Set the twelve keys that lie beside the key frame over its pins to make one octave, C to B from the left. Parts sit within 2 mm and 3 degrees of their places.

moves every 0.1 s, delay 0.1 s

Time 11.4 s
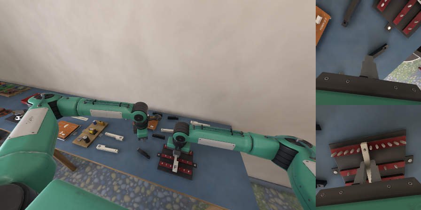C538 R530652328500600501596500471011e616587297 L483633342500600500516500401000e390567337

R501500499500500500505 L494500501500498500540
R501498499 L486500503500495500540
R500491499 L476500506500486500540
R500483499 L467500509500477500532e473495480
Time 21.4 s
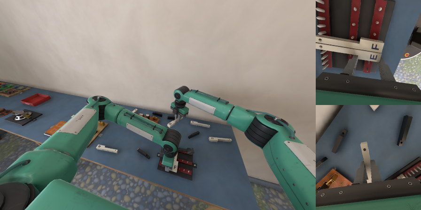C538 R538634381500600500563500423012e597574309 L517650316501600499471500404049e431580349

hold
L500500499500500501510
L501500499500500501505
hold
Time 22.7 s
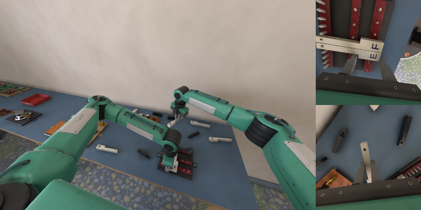C538 R538634381500600500563500423012e597574309 L517649316500600500471500404054e432579350

L492469510500495500500
L481477526500489500500
L472486537500485500526e459487493
L469493541500484500500e458491490
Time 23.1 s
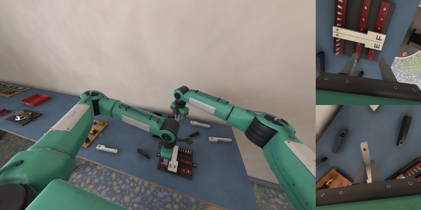C538 R538634381500600500563500423012e596574310 L513637322500600500479500402054e424572350

L469497541500484500500e462493489
L469499541500484500500e466495488
L470499541500484501500e469498488
L470498541501484501500
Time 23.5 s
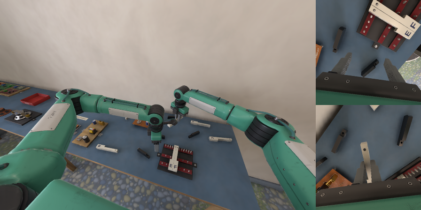C538 R538633381500600500563500423012e597573309 L499634341501600499504499400080e407567345

R499500494 L469500541501483500500
R497499489500499500500 L470499541501484500500
R494498480500496500500 L470499542500484501500
R491499469500491500500 L470499541500484501500
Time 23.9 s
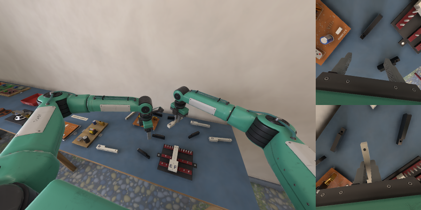C538 R537634379500600500564500423012e598574309 L486635359501600500529499404080e395567339

R487499460500487500500e514501494 L470499540501483500500e489497494
R485499455500484500500e514499494 L470499540501483500500
R483499451500482500500 L469499542501484501500
R483500450499482500500 L469499542501484501500
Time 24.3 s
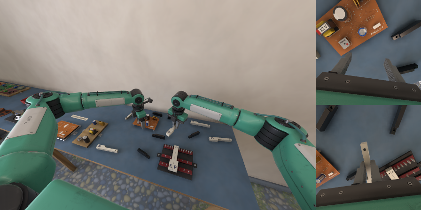C538 R531633363500600501577500436012e604574306 L472635378501600499552499415080e389566336

R484503449499482500500 L470499542501484500500
R484505451499482500500 L471499541501484500500
R485509455499484500500e500506499 L470501541501484501500
R488515464499488500500e500507499 L470504540500484501500
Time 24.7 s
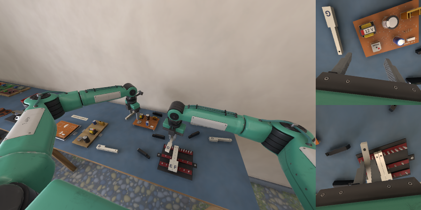C538 R524635341500600501591500459012e608576304 L458635397501600500571499430080e389567335

R492517475500492500500 L473508537500486500500
R497516488 L478513530501489500500
R499510497 L486515519501494501500
R500505499 L495514508501498501500e509505504
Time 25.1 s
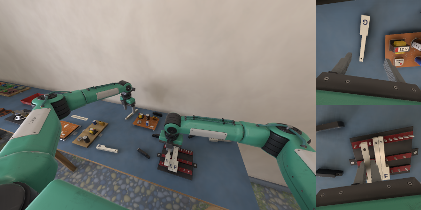C538 R520642331501600501596500471012e608580304 L446639413501600499584499446080e393569338

L500509501e505502502
L501503499
hold
hold
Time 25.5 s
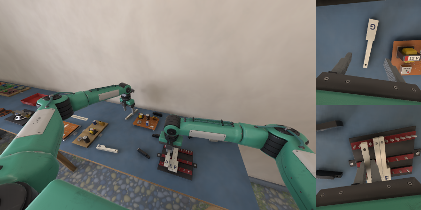C538 R520643331500600500596500471012e607581304 L444644416500600500585500448080e394571338

hold
hold
hold
L501498498
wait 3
R500503499500500501500 L501504501500500500460
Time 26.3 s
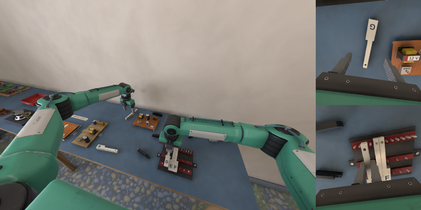C538 R520643331500600501596500471012e607580304 L445644416500600500585500448080e394571338

R500506499 L501511502500500500460
R500507499 L501517501500500500461
R500507499 L500519500
R501507499 L500516499
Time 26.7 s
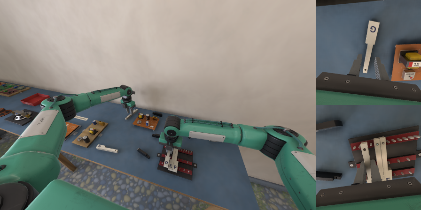C538 R519646331500600500596500471012e607582303 L445650417500600499585500448029e396573339

R501507498 L501510499501500500494
R501506498 L501504498
R501506499 L500500498500500500476
R501507499 L500499499
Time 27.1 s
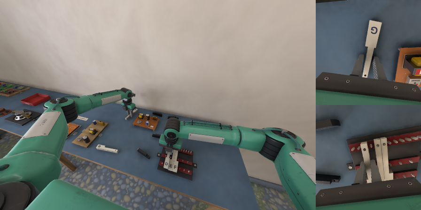C538 R520649331500600500596500471012e607584303 L445654417500600500585500448014e397576339

R501506499
R501503499
hold
hold
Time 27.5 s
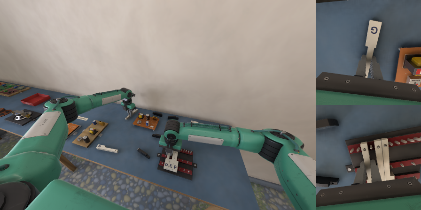C538 R520651331500600500596501471012e607585303 L445654417500600500585500448011e397576339

R501500499500500500510 L501492499
R501498499500500500505 L501482499
R501492499 L501470499e498487500
R500484499 L502462496500501500500e497483501
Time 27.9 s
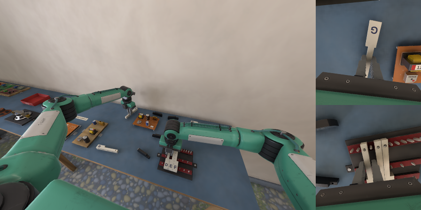C538 R520651331500600500596500471017e607585302 L445649417500600500585500448011e397574339

R501473499500499500500 L512463486500510500500e495484499
R505465501500495500500 L524470475500520500500
R519469512501485500500 L532480469500527500500
R534479523501475500540 L535489465500532500500
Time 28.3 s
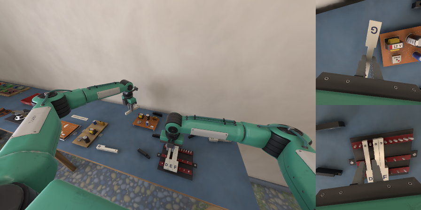C538 R522639332500600500597500477017e609580303 L452635410500600501573500432011e393567338

R543489529500470500540e523485489 L536495463499534500500
R544495530500469499540e521487489 L536497464499533500500
R544497531501469499540e517491490 L536499464500533499500
R544498531501468499540e517494489 L536499463500533499500
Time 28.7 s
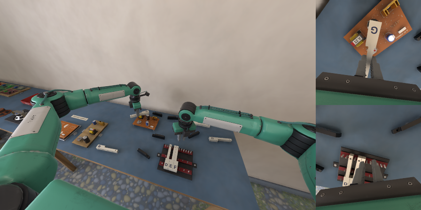C538 R540635345500600501598500522017e618573299 L467633394500600500530500405011e393566338

R544498530501468499540e513495491 L536499463500533500500e513498508
R544499530501468499540e510496493 L537499464500533500500
R545499531501468499530e508497494 L537498464499534500500
R544499530500469499500e505498496 L536499463499533500500
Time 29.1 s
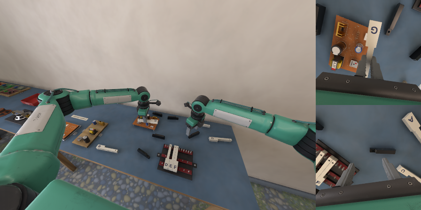C538 R559635359500600501576499565078e625570295 L483633379500600501479501402011e397566341

R543499531500468499500e502499498 L536499463500533500500
R541499532501469499500e497499503 L536499464500533499500
R539499534501475499500e493500505 L536499464500533499500
R535500535501483499500e487500510 L535499464500533500500
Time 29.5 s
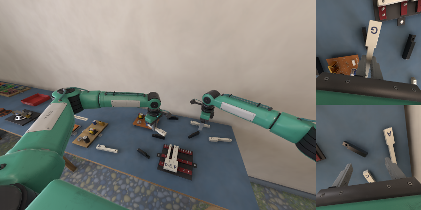C538 R578635373500600501539499592080e626569293 L499633363500600500434500425011e406566345

R523509530501491500500 L535499465500533500500
R511518523 L536499464499533500500
R503519512 L535499464499533499500
R500515503 L535500463500534499500e537500507
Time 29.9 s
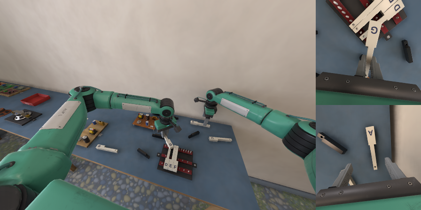C538 R587640385500600501528499596080e620571298 L515633347500600500406500467011e420566349

R499507499 L536502463500533499500
R499502499 L535504465500532500500
R499500499 L531510469500527500500
L524513475500519499500
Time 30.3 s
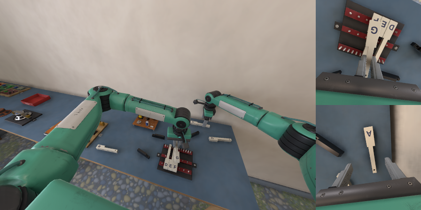C538 R587644385500600502528498596080e618573298 L530635332500600500401500516011e438567352

L514514485500510499500
L505513494
L500508498
hold
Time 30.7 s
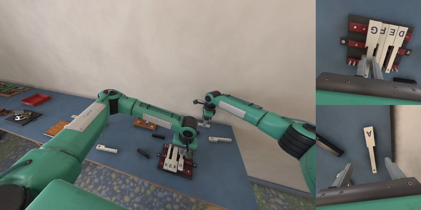C538 R587644385500600502528498596080e618573298 L536641326500600500404500529011e447572351

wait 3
R499499499 L499499500
R498499499 L498500500
hold
hold
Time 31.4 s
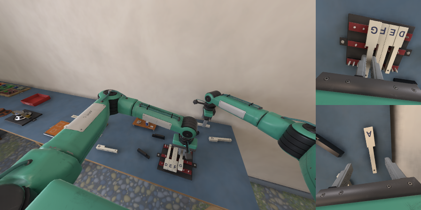C538 R586644385500600502529498596080e618573298 L535642327501600500404500529011e446572351

hold
R502505503500500500460 L500503499
R504512506499500500460 L500507499
R504520506499501500460 L500508499
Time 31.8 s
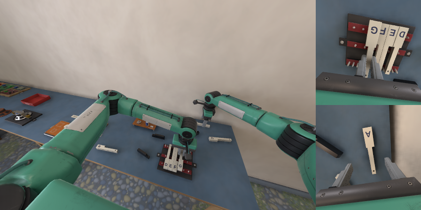C538 R587645387500600501529499596069e617574299 L535643327500600500404500529011e446573351

R503523504499501500472 L500507499
R501520501 L499507499
R500513500501500500494 L499507499
R500506499 L499507499
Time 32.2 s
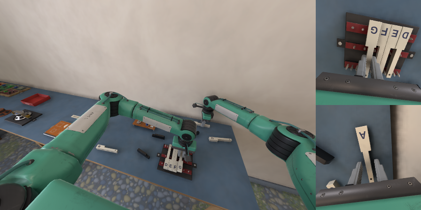C538 R588655388500600500529500596024e613579301 L535647326500600500404500529011e447575351

R500501499500500500476 L499507499
L499506499e502500500
R499499499 L499506499e502499500
Le502502499
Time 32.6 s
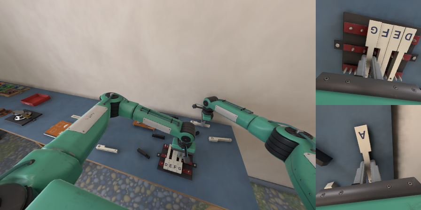C538 R588656388499600500529500596012e613580301 L535650326500600500404500529011e447576351

hold
hold
hold
L500501500500500501510
L500501500500500501505
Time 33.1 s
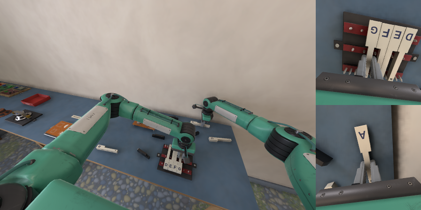C538 R588656388500600500529500596012e613581301 L535651327501600500404500529011e447576351

L499500499
hold
L499495499
L500488499
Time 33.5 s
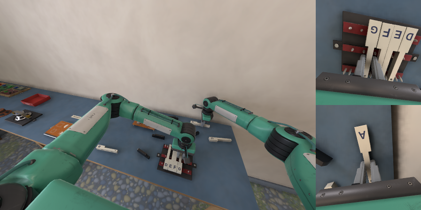C538 R588656388500600500529500596012e612581301 L535651327500600500404500529016e447576351

L500477501500499499500
L500467503501496499500
R499495499 L498469513501488500500
R499487499 L497478528501477500500
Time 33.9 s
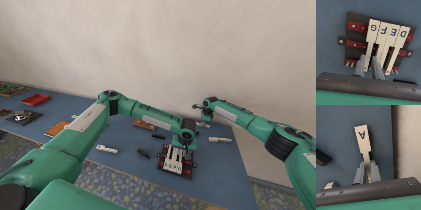C538 R588656388500600500529500596012e613581301 L535642327500600501404500526016e446572351

R500476499 L495489538501470500540
R500466498e504482502 L495494542502467500540
R498459492 L495497541502466499540e493499500
R494457482 L495497541502466499535e493498500
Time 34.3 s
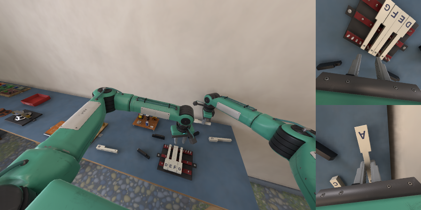C538 R588647388500600500529500596012e615575300 L533636342500600502401500485045e442569351

R489468470500496500500 L495498541502467499500e496499500
R481485460500488500500 L495499541503467498500
R475496456499480500500 L496499542503467498500
R471500457499472500500 L495499542502466498500
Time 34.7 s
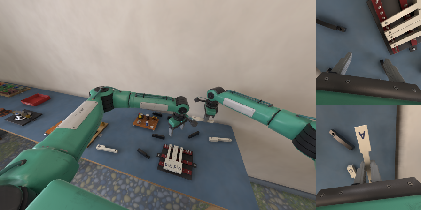C538 R583634377500600501521499598012e625568294 L531635361500600505422503438080e439568352

R469500458499467500500 L495500541502467498500
R469500459499466500500e506498495 L496500541502468498500
R469500460500466500500 L497499542502468497500e509502500
R468500460500466500500 L497499543502471497500e512501500
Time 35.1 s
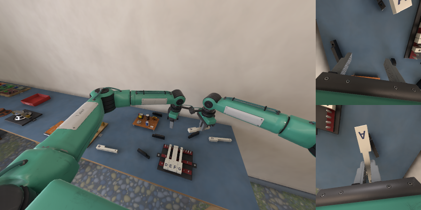C538 R571633359500600500475500597012e631567289 L530635380500600507462507408080e440570351

R467501460499466500500 L500500542502479498500e519503500
R468502461499466500500 L504504538502491499500e525503500
R468503461499466500500 L505507529501498500500e522505498
R469504461500467500500 L503510514
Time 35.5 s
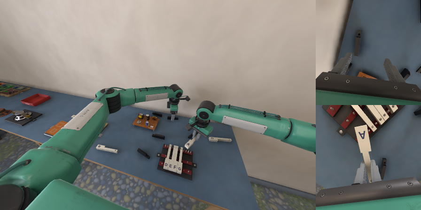C538 R556634342500600501430500572012e631567289 L530636399501600509494509401080e447570351

R471508464500470500500 L501510503
R475513469500477500500
R482517478499485501500
R492516490
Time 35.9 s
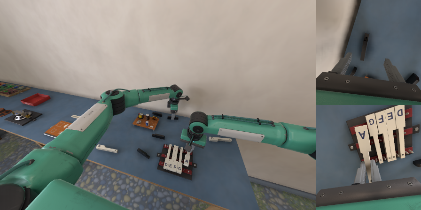C538 R544638326500600501406500535012e628569291 L531639403501600509494509401080e450572351

R498511497500499500500
R499504499
L499499499
R500499499
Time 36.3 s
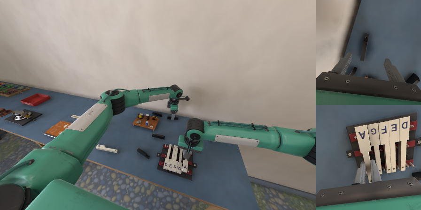C538 R542643324500600500404500529012e627572292 L531639403500600509493509401080e450572351

hold
hold
L500499499500500500460
L500499499500500500460
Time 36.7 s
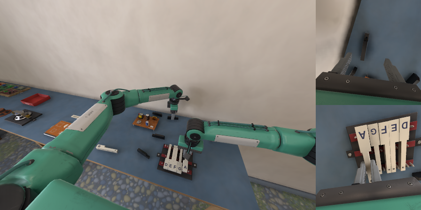C538 R542643324500600500404500529012e627572292 L531640403500600509493509401079e450572351

L500499499500500500460
L499499499500500500469
hold
hold
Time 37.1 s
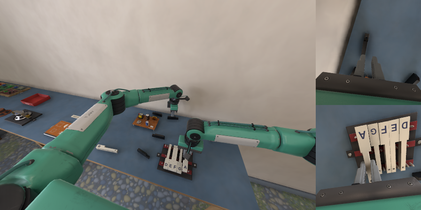C538 R542643324500600500404500529012e627572292 L531640403500600509493509401016e450572351

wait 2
R500503499 L503504503501500500513
R500507498500499500500 L505510508502500500500
R500509498 L505517509502501500500
R500508499 L503521507
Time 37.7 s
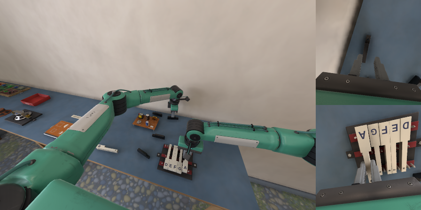C538 R542644324500600500404500529011e627573292 L532642405500599510493510401029e453574351

R499507500 L501518504501500499500
R499506499 L500512502501500499494
R499506499 L499506500
R499507499 L500501499501500500475
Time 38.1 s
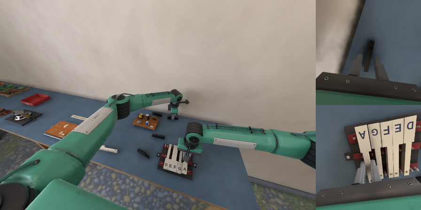C538 R542648323500600500404500529011e627575292 L533650407501599512493512401024e456578350

R499507499 L500499499
R500506499
R500503499
hold
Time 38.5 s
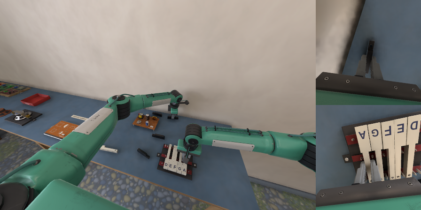C538 R542651324500600500404500529012e626577292 L533651407501599512493512401011e456578349

hold
R499500499501500500510 L500492499
R499499499501500500505 L500484499
R499492499 L499474499
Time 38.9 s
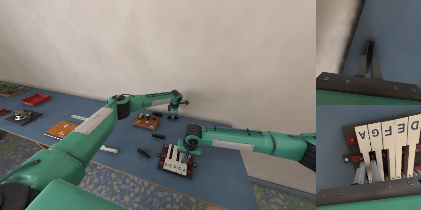C538 R542651324500600500404500529021e626577292 L533650407501599512493512401011e455578350

R500484500 L498466497e500482504
R501473500500501500500 L497460490e493479504
R504466501500504500500 L495460481499499500500e485479503
R519470508500513500500e513482491 L491475467499496500500
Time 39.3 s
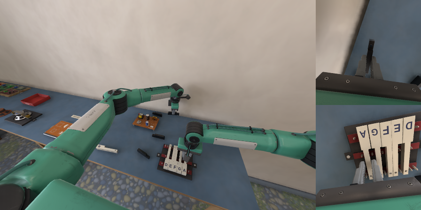C538 R542645324500600501404499529016e627574292 L533636406501599513493513401011e452571351

R535479516500522500540 L489491455499492500500
R545488521500527500540 L491499450498483498500
R548494523499528500540 L493500450496474497500
R548497523500528500539 L493500450496470498500
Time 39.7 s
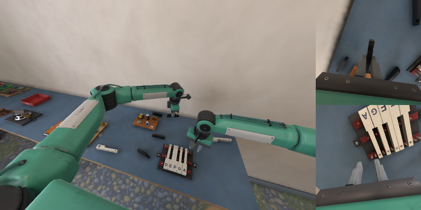C538 R555636330500600501417499555041e635568285 L529629389501599512507512401011e440567352

R546499523500528500500 L494500450496469498500
R547499523500528500500 L494500450496468498500e491504499
R547499522500527500500 L494501450496468499500
R548499522500528499500e507497491 L495501449497468499500
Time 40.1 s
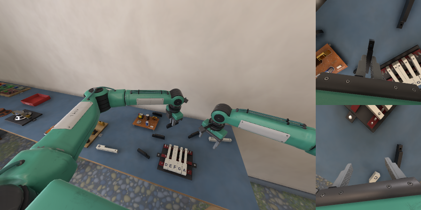C538 R576635340499600500447500585080e642568277 L526629368501600507551506414011e433569351

R547500523500528499500e506497492 L495502449497468499500
R546502523501527500500e504501494 L494503451496469499500
R544505521500526500500 L495506453497470499500
R537510518500521499500 L496511460498477500500
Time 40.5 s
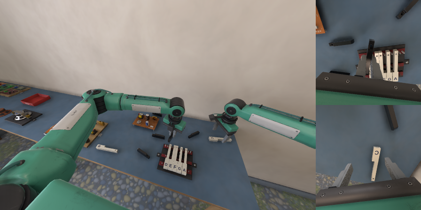C538 R598636351499600500488500599080e645567272 L524630346500600503585501448011e431572351

R528515514500514499500 L497514468498485500500
R515516507501507499500 L498514482498492500500
R505513502 L498513493
R500507500 L498507497
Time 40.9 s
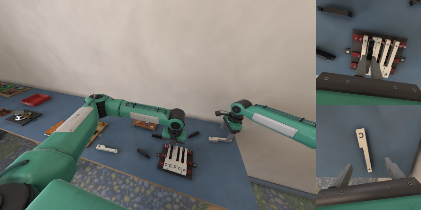C538 R611642357500600500511500599080e645571272 L522636333500600500596500471011e431577350

R499501499500499500500
hold
R499499499
hold
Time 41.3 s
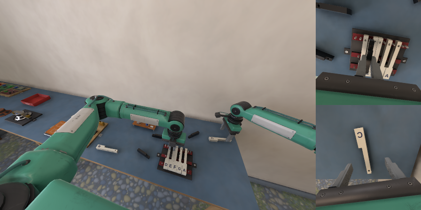C538 R611644357500600500511500599080e645572272 L522638332500600500596500471011e431579350

hold
hold
R498499500
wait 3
R500505497500501500460 L500503501501499500500
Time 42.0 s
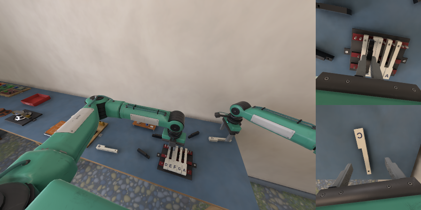C538 R611644357500600500511500599080e645572273 L522638332500600500596500471011e431579350

R501512495500501500460 L500507502
R501519495500501500462 L500508501
R500521496e497508503 L499507500
R499518497 L499507499
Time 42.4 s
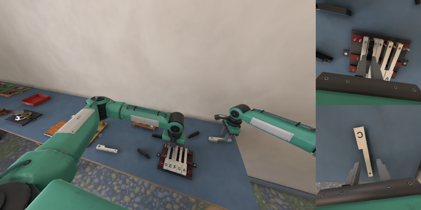C538 R611649356500600500512500599035e645574272 L523641333500600500596500472011e431580350

R499511499500500500494 L499507499
R499506500 L499507499
R499502500500500500476 L499507499
L499507499
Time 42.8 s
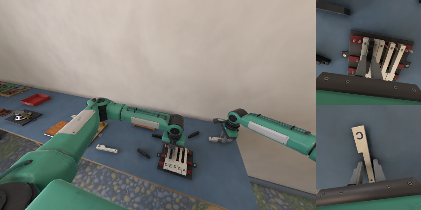C538 R611655355500600500512500599024e644576272 L522644333500600501596500472011e431582349

L499506499
L499503499
hold
hold
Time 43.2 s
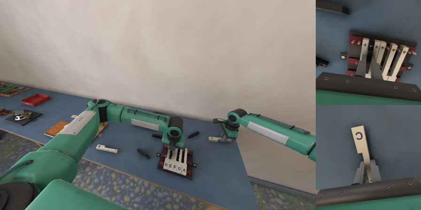C538 R611655355500600500512500599012e644576272 L522647333500600500596500472011e431583349

R499492499 L499499500500500500510
R499484499 L499498500500500500505
R500472499 L499492499e502495501
R497464498500499499500 L499485500e500490502
